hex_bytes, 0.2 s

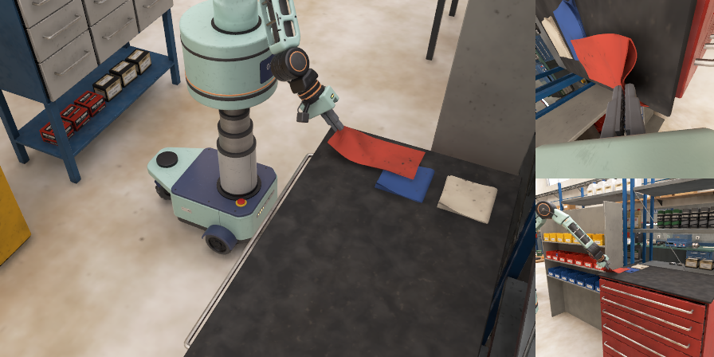R 188 972 1169, 61 75 -26, -69 66 29, 2. Camera 2025, -1 70 72, 100 1 0

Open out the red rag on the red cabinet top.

7FA9278108408077FDFFF
